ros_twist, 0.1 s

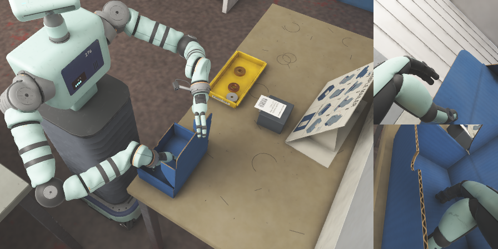R 445 -53 913, 3 2 -100, 63 78 3, 81, tips 13 -10 102, 18 88 105, 4 90 105. L 556 -4 1191, 33 -43 -84, -50 68 -54, 57, tips 13 -5 104, 18 -74 105, 3 -74 105. Base. Camera 816 -519 2063, -29 48 -83, 85 52 0

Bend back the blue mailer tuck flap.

right_twist: {linear: {x: 0.000, y: 0.000, z: 0.000}, angular: {x: 0.00, y: 0.00, z: 0.00}}
right_gripper: {position: 0.072}
right_thumb: {thumb_x: 0.000, thumb_y: 0.000, thumb_z: 0.000}
right_index: {index_x: 0.000, index_y: 0.000, index_z: 0.000}
right_middle: {middle_x: 0.000, middle_y: 0.000, middle_z: 0.000}
left_twist: {linear: {x: -0.022, y: -0.010, z: -0.057}, angular: {x: -0.39, y: -0.27, z: -0.01}}
left_gripper: {position: 0.057}
left_thumb: {thumb_x: 0.000, thumb_y: 0.000, thumb_z: 0.000}
left_index: {index_x: 0.000, index_y: 0.000, index_z: 0.000}
left_middle: {middle_x: 0.000, middle_y: 0.000, middle_z: 0.000}
cmd_vel: {linear: {x: 0.000, y: 0.000}, angular: {z: 0.00}}
